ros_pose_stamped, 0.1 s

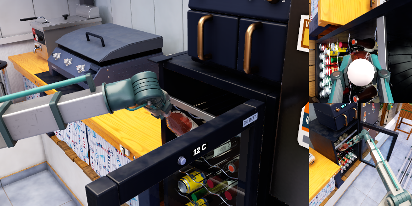R 769 -169 517, 53 57 -63, 72 9 69, 31. Base. Camera 276 -1023 981, 44 80 -41, 87 -49 -5
pose: {position: {x: 0.7687, y: -0.1695, z: 0.5174}, orientation: {x: 0.523, y: 0.735, z: 0.428, w: 0.059}}
gripper: {position: 0.0306}
base: {forward: 0.0000, left: 0.0000, turn_left: 0.000}

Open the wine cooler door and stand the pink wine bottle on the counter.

pose: {position: {x: 0.7705, y: -0.1694, z: 0.5278}, orientation: {x: 0.519, y: 0.733, z: 0.435, w: 0.064}}
gripper: {position: 0.0000}
base: {forward: 0.0000, left: 0.0001, turn_left: 0.000}
